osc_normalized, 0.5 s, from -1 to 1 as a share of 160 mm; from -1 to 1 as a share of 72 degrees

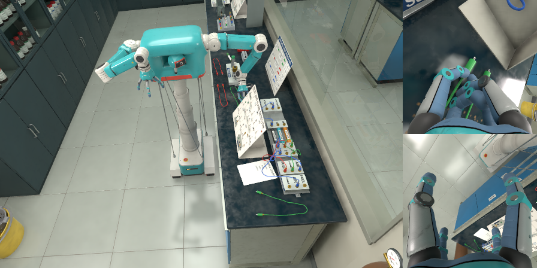R 401 -120 1290, 0 0 -100, 0 100 0, 126, tips 0 -73 123, 72 0 123, 0 72 123, -72 0 123. L 135 484 878, 70 2 -71, 71 4 70, 0, tips 0 -18 96, 10 0 122, 0 17 68, -3 0 121. Base. Camera 1650 225 2226, -67 -4 -74, 3 100 -8

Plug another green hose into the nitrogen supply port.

[0.000, 0.000, 0.000, 0.000, 0.000, 0.000, -1.00, 0.000, 0.000, 0.000, 0.000, 0.000, 0.000, 0.000, 0.000, 0.000, 0.000, 0.000, 0.000, 0.000, -0.003, 0.044, 0.000, 0.000, 0.000, 1.00, 0.000, 0.000, 0.000, 0.013, 0.000, 0.014, 0.000, 0.000, 0.000, 0.013, 0.000, -0.009, 0.000, 0.000, 0.000]
